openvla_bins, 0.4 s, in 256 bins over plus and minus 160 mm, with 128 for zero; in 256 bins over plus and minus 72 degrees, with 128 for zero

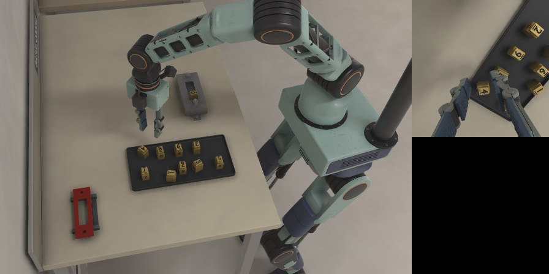R -157 -29 1327, -5 61 79, 88 41 -26, 37. Base. Camera 1134, 6 -61 -79

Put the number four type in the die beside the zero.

111 157 124 127 135 136 69 128 128 128
